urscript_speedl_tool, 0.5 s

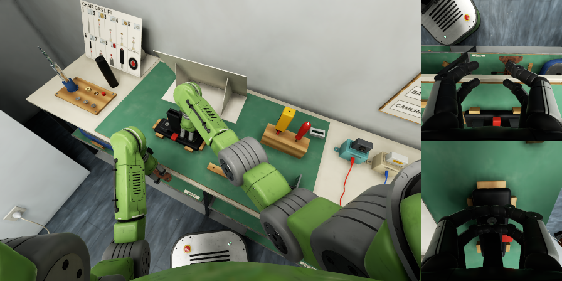R -77 741 460, 0 100 0, -46 0 -89, 0, tips 18 -8 130, 18 5 130, -18 11 131, -18 -10 131. L -234 740 280, 0 100 0, -89 0 46, 46, tips 18 31 147, 18 -31 147, -18 -31 147, -18 31 146. Base. Camera 815, 0 86 50, 100 0 0

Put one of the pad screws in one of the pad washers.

speedl(in_tool([-0.001, -0.004, 0.000, 0.00, 0.00, 0.00]), a=5) # right
rq_move(255) # right
set_thumb([0.000, 0.000, 0.000]) # right
set_index([0.000, 0.000, 0.000]) # right
set_middle([0.000, 0.000, 0.000]) # right
set_ring([0.000, 0.000, 0.000]) # right
speedl(in_tool([0.000, 0.000, 0.000, 0.00, 0.00, 0.00]), a=5) # left
rq_move(162) # left
set_thumb([0.000, 0.000, 0.000]) # left
set_index([0.000, 0.000, 0.000]) # left
set_middle([0.000, 0.000, 0.000]) # left
set_ring([0.000, 0.000, 0.000]) # left
set_base([0.000, 0.000, 0.000])
